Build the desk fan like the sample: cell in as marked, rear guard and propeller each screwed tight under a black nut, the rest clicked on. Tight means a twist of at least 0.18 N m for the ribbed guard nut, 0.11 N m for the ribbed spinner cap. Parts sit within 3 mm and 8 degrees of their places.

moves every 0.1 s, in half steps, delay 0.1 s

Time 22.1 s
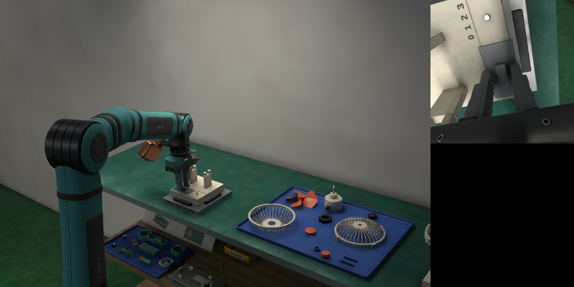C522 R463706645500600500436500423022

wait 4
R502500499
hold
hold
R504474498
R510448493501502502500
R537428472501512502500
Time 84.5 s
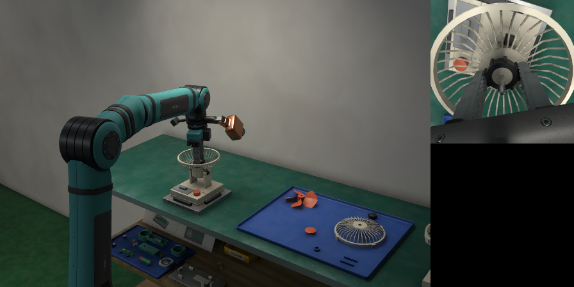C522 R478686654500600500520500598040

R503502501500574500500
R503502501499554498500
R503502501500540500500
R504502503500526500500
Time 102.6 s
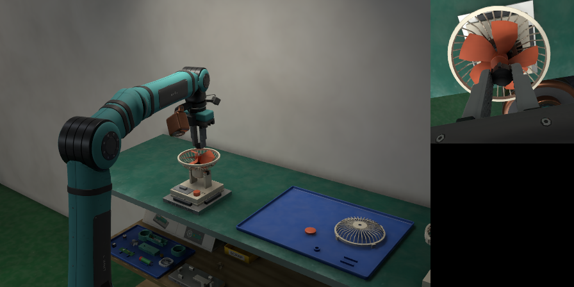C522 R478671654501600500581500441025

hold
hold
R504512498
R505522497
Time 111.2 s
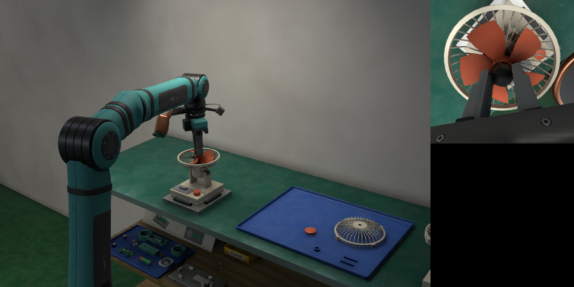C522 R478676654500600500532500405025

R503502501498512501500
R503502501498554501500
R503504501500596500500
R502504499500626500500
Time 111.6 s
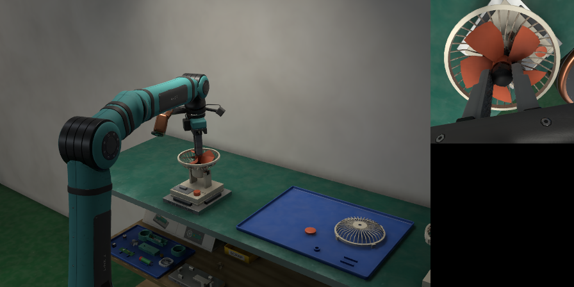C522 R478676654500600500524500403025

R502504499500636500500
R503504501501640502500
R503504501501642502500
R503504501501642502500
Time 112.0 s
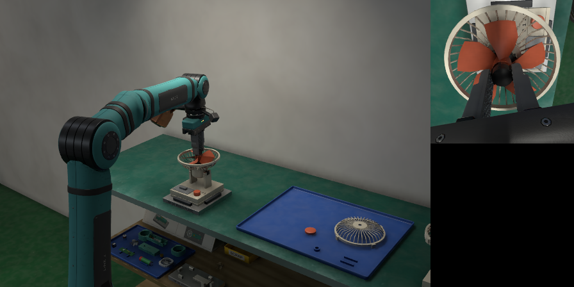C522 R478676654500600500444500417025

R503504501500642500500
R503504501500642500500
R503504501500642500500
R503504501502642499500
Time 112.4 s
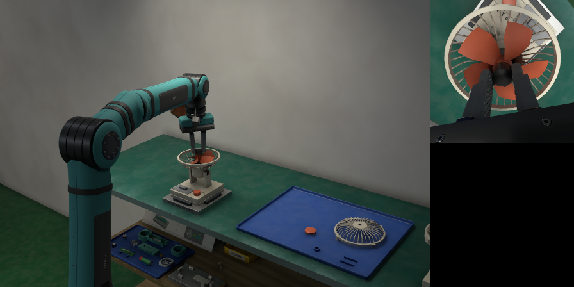C522 R478676654500600499401500484025

R503504501502642499500
R503504501502642499500
R503504501502642499500
R503504501502642499500
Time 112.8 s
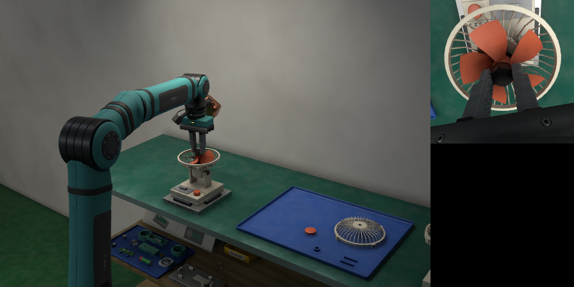C522 R478676654500600500421500561025

R503504501502642499500
R503504501500642500500
R503504501500642500500
R504504500500642500500
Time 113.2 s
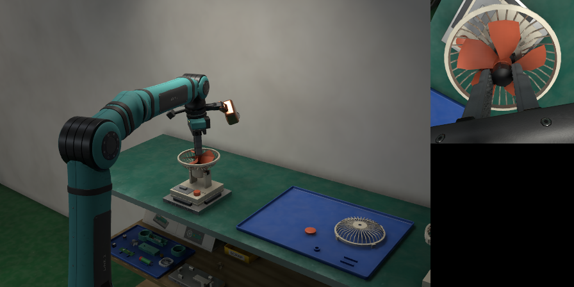C522 R478676654500600500490500599025

R504504500500642500500
R504504500500642500500
R504504500499642498500
R504504500499642498500
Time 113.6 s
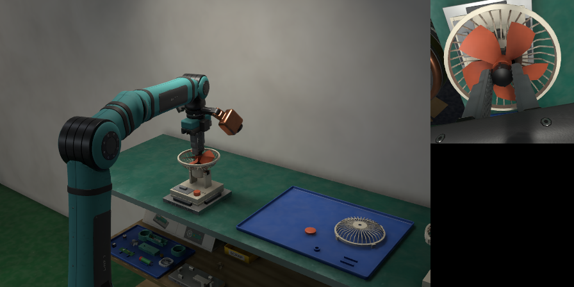C522 R478676654500600500565500576025

R504504500500640500500
R504504500500636500500
R504504500500610500500
R503504501500578500500
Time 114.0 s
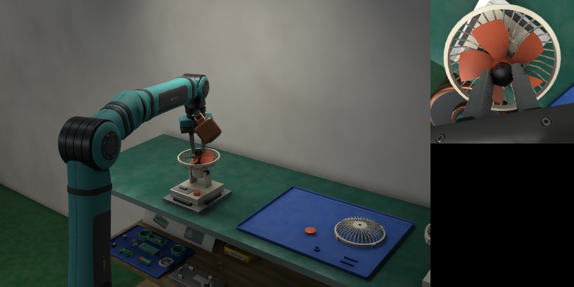C522 R478676654500600501599500516025

R503504501500542500500
hold
hold
hold
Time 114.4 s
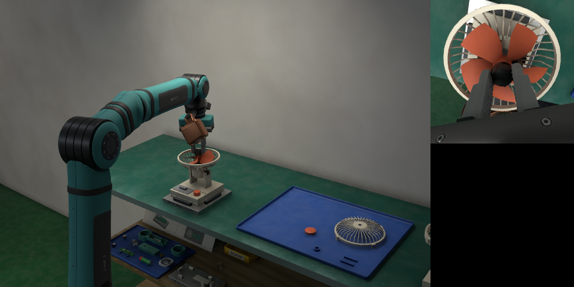C522 R478676654500600500598500481025

hold
R504504498500500500513
hold
hold
hold
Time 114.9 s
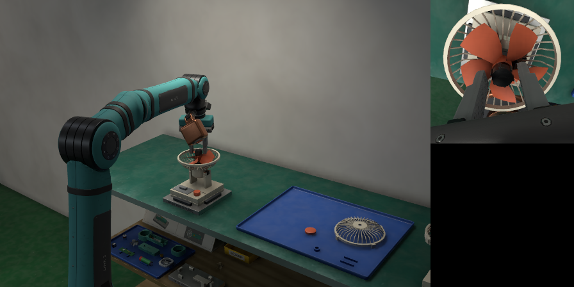C522 R478677654500600500598500480038

R503500501500492500500
R503500501500454500500
R503500501500410500500
R502500499500378500500
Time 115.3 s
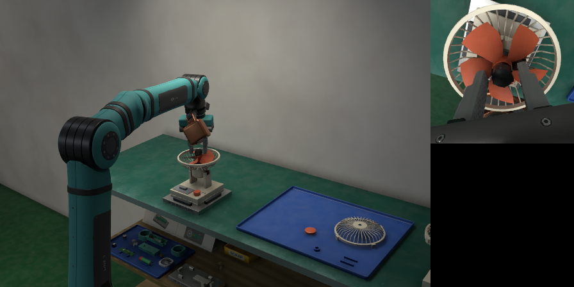C522 R478677654500600500599500487038

R502500499500364500500
R502500499500360500500
R504502500500358500500
R504502500500358500500
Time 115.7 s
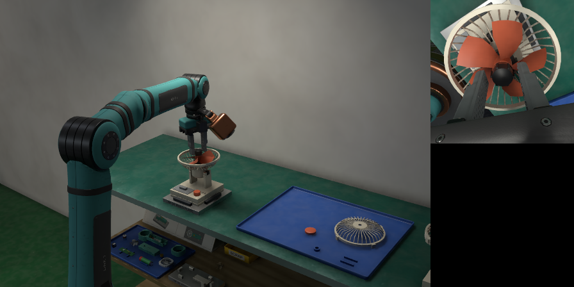C522 R478676654500600500583500556038

R504502500500358500500
R502502499500358500500
R502502499500358500500
R502502499502358499500
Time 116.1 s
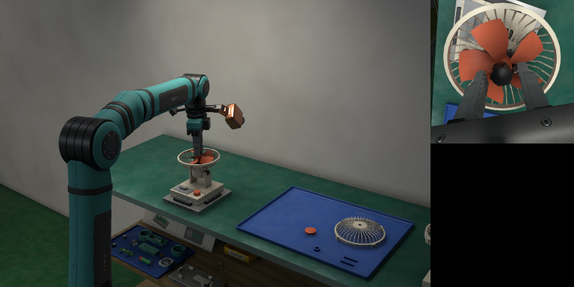C522 R478676654500600500506500600038

R503502501503358501500
R503502501501358502500
R504502500500358500500
R504502500500358500500
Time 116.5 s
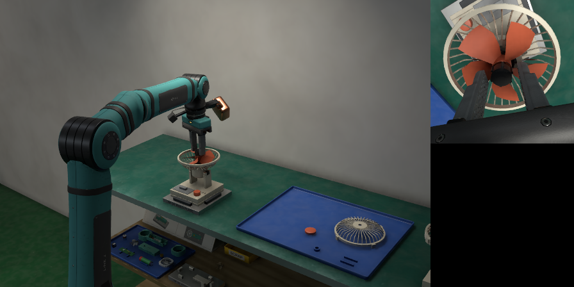C522 R478676654500600500432500573038

R504500498501360502500
R502500499501360502500
R502502499501358502500
R502502499500358500500
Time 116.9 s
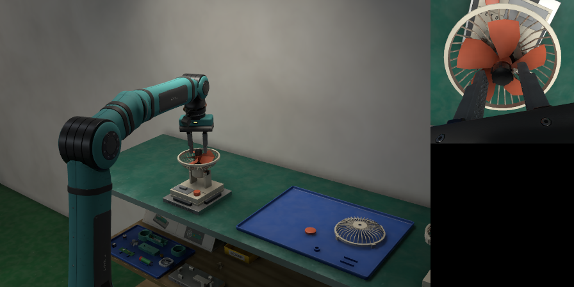C522 R478676654500600500401500511038

R504502500500358500500
R504502500498358501500
R504502500498358501500
R503502501498358501500
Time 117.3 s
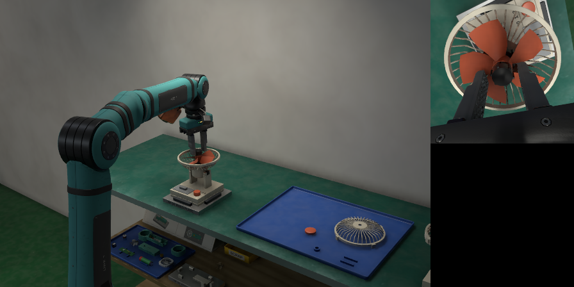C522 R478676654501600500431500428038

R503502501499358503500
R502500499499362503500
R502502499500384500500
R502502499500416500500
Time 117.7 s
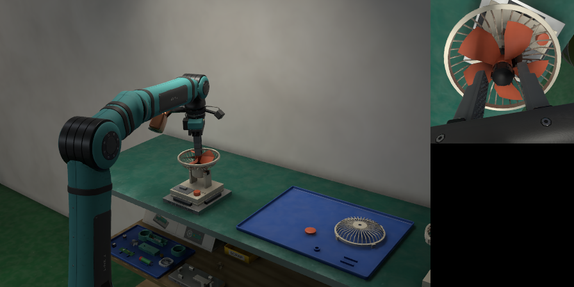C522 R478676654500600500495500400038

R503502501500452500500
R504502500498478501475
hold
hold
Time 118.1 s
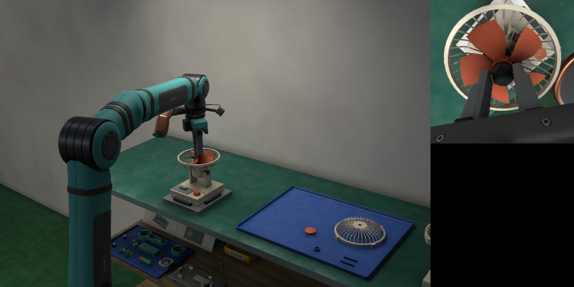C522 R478676654500600500532500405025

hold
R503502501500504500500
R503502501500536500500
R503502501500580500500
R503504501500618500500
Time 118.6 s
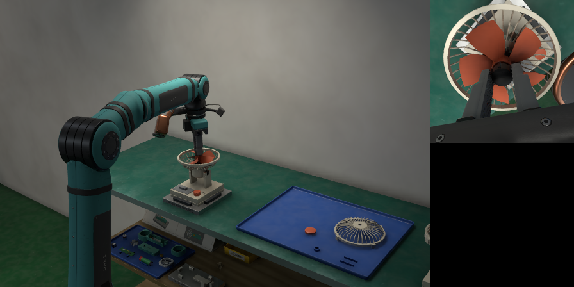C522 R478676654500600500531500405025

R503504501500634500500
R503504501500640500500
R503504501500640500500
R502504499500642500500
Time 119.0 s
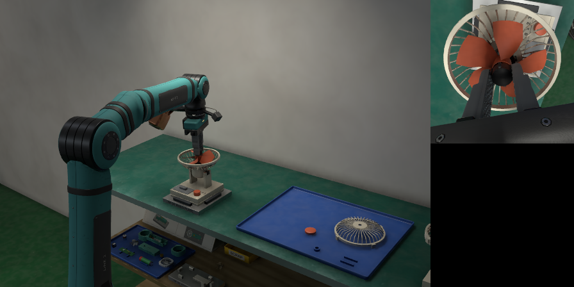C522 R478676654500600500459500409025

R502504499500642500500
R502504499500642500500
R503504501500642500500
R503504501500642500500
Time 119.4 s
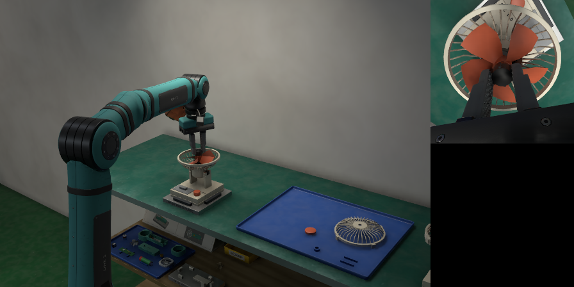C522 R478677654500600500406500467025

R503504501500642500500
R503504501500642500500
R503504501500642500500
R503504501500642500500
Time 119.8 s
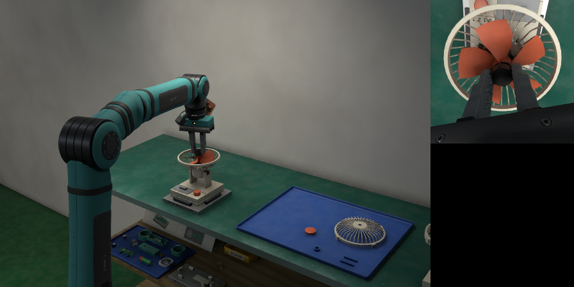C522 R478677654500600500411500545025

R503504501500642500500
R503504501500642500500
R503504501500642500500
R503504501500642500500
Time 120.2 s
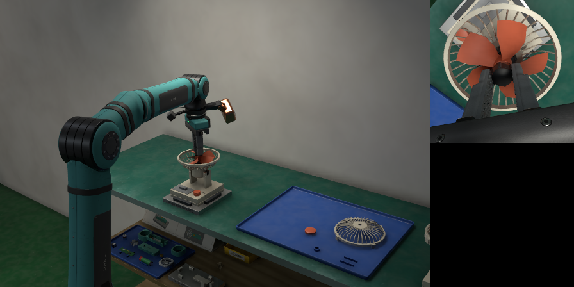C522 R478677654500600500472500596025

R503504501500642500500
R503504501500642500500
R503504501500640500500
R503504501500640500500
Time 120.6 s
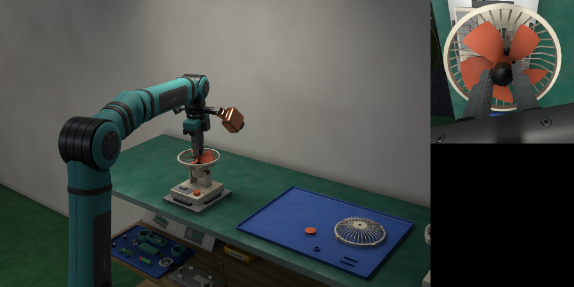C522 R478677654500600500550500586025

R503504501500642500500
R503504501500642500500
R503504501500622500500
R503504501500590500500
